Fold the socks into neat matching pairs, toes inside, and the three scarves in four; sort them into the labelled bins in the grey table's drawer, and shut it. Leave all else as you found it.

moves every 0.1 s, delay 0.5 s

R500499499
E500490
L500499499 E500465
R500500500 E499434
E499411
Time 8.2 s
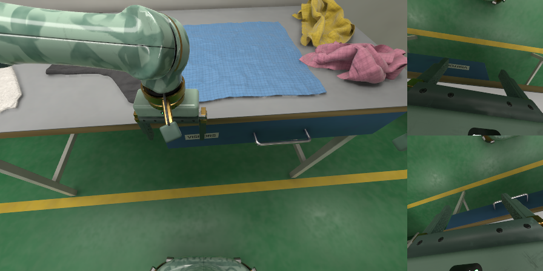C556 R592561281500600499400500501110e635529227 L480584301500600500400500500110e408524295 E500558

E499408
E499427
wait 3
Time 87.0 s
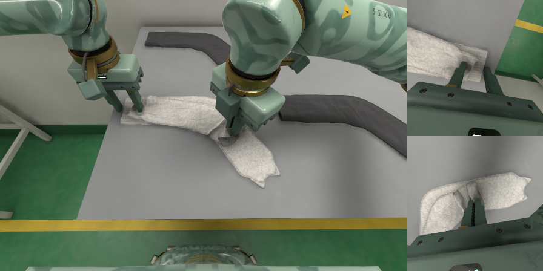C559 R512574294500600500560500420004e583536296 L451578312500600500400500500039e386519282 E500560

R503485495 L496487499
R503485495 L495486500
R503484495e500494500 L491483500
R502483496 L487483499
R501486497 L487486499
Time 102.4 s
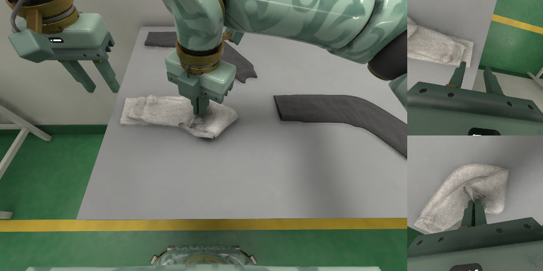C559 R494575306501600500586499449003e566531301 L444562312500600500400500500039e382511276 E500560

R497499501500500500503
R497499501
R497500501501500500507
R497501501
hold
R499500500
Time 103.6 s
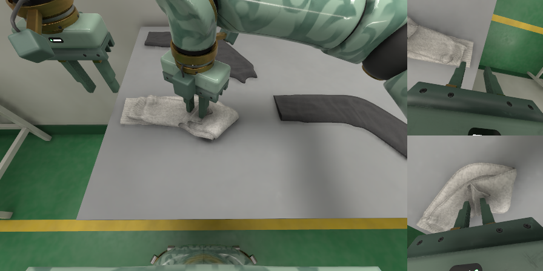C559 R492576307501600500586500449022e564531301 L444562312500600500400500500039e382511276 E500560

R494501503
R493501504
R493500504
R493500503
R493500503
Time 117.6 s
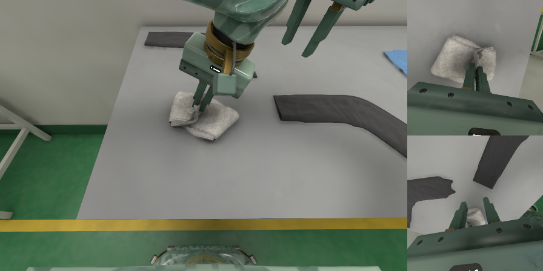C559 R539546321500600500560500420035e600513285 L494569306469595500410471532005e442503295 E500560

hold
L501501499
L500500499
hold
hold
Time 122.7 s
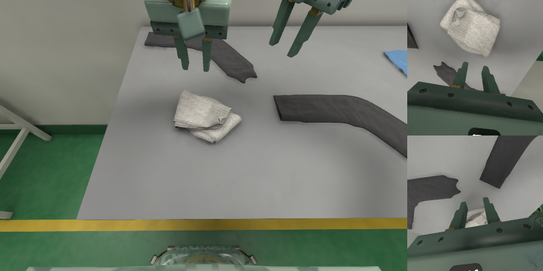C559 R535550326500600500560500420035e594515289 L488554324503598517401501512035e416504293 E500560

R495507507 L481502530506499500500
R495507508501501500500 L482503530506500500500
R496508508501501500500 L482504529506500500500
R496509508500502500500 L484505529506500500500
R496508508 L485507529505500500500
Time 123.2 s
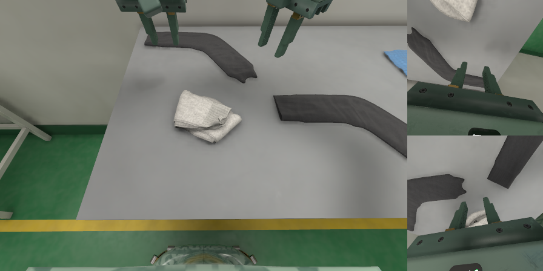C559 R531554332500600500560500420035e590517292 L472553343501596527400500501035e410508293 E500560

R496508507501502500500 L485508529505500500500
R496509507 L486508528505500500500
R496508507500501500500 L488509527505500500500
R497508507500501500500 L489510526505500500500
R497508507 L490509525505500500500
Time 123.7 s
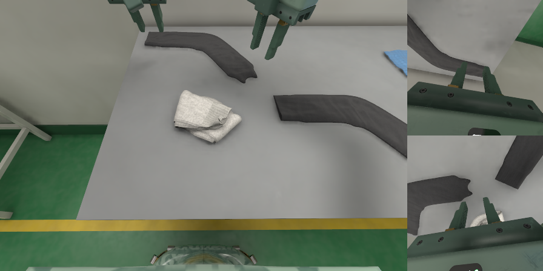C559 R529558336500600500558500418035e586519294 L463556360500593536400500501035e408515294 E500560

R496508507500501500500 L492509524505500500500
R497507506 L493509522504500500500
R498506505501501500500 L493509521504500500500
R498506505 L495508518
R498505504500501500500 L496506515503500500500
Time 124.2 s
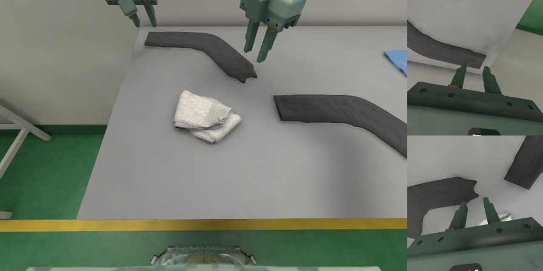C559 R527563341500600500556500417035e583522296 L455561375500590544400500500035e410522296 E500560

R499503502 L498504509
hold
hold
hold
R499505500 L501504501500501498500
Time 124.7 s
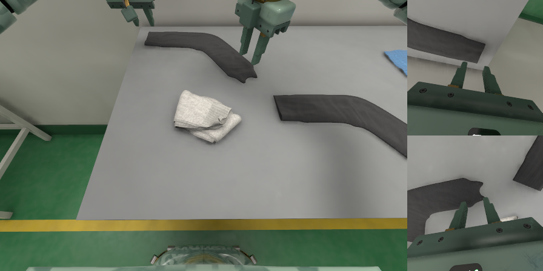C559 R525568344500600500554500416035e580524297 L451566387500587549400500500035e415527298 E500560

R499511500 L502509503500501497500
R500515500 L502514504500500497500
R500516500 L502515504501501497500
R500515500 L503513503501501497500
R499512500 L502511502500501497500
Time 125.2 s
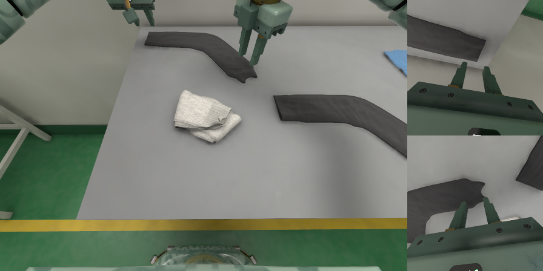C559 R525568345500600500554500416035e580525297 L451567389500587550400500501035e415528298 E500560

R500506500 L501506501
hold
hold
hold
R500500499
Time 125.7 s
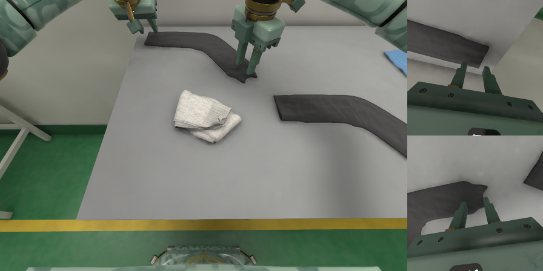C559 R525577345500600500554500416035e580530297 L452575391506586550400506502035e416533299 E500560

R500501499 L500501499
R500502499 L500502499
R500502500 L500502500
R500502500 L500502500
R500502499 L500502499
R500502499 L500502499
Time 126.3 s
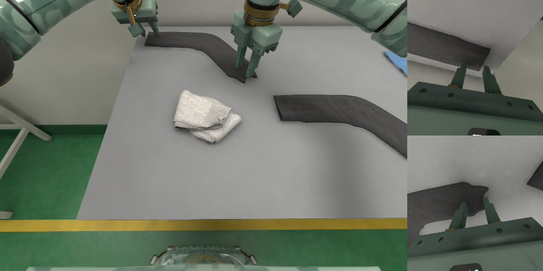C559 R525578345500600500554500416035e580530297 L452576391507586550400507503035e416533299 E500560

R500502499 L500502499
R500502499 L500502499
R500503499 L500502499
L500503499
hold
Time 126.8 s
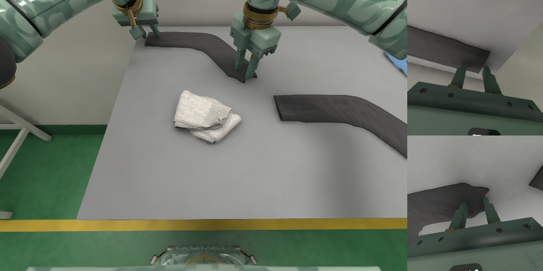C559 R525580345500600500554500416035e580531298 L452578391507586550400507503035e416534299 E500560

R500502500499500500494 L500503499499500500497
L501503499
R499503501500500500490 L503503499500500499494
R498502502500500500490 L504503499
R498502503500500500490 L505503500499500499493
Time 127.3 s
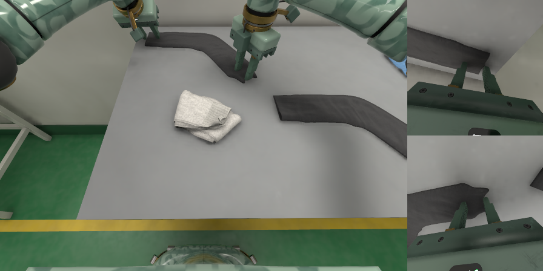C559 R525581345500600501554501416035e580532298 L452579391507586551400507503035e416535299 E500560

R498503503500500500492 L506503500
R499503502500500500490 L504503500499500500497
R499502502 L504503500
R499502502499500500497 L504503500500500500496
R499503502 L504503500
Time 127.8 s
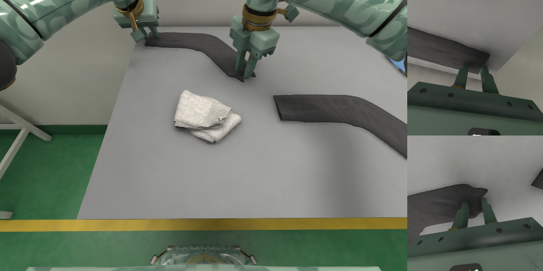C559 R524580346500600501554501416025e579532298 L453579391507586551400507503020e416535299 E500560

R499503502500500500497 L503503500499500500497
R499503503 L504503500
R499503503500500500495 L503503500500500500495
R498503503 L503503500
R498503503 L503504500
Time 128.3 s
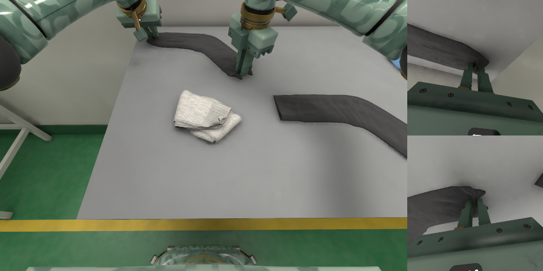C559 R524580347500600500554500416012e578532299 L454579391507586551400507502012e417535299 E500560

R499502502
L502503500
R500503501
hold
hold
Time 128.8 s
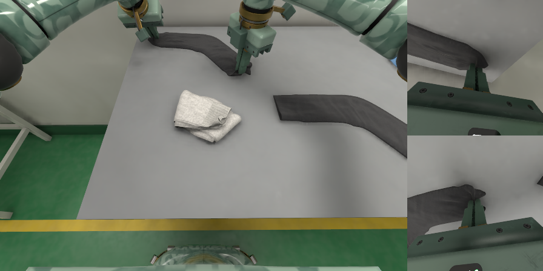C559 R523580348500600500554501416002e577532299 L455579391507586551400507502002e418535300 E500560

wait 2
R499496500 L502497499
R498489500 L502490499
R498482499 L502482498
R499478497 L502477496
R499477496 L501476495
R498476497 L501476495
R498474496500499500500 L501475493
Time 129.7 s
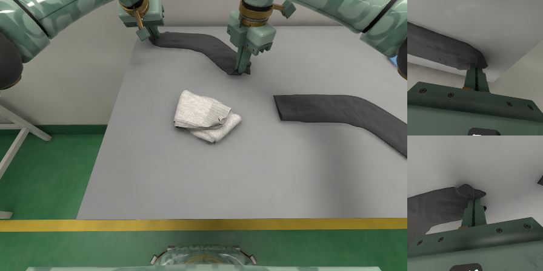C559 R522578348500600500554500416002e576530298 L456577391507586550400507502002e418533299 E500560

R499473494 L501473492
R499472491 L501472490
R499470489 L502470488
R499470486 L501470485
R499471484 L500470483e491483495
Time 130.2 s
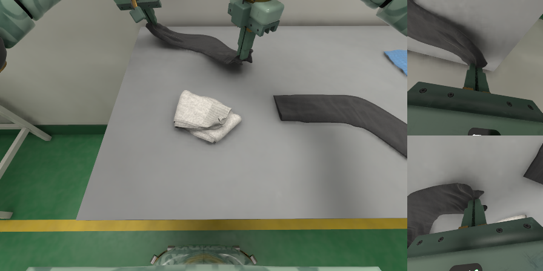C559 R522565347500600501554501416002e575522298 L457564388507586551400507502002e417527299 E500560

R499474482 L500474481e489482493
R499479480 L500480480
R500485479 L500486479
R500491479 L500491478
R500494477 L500493477
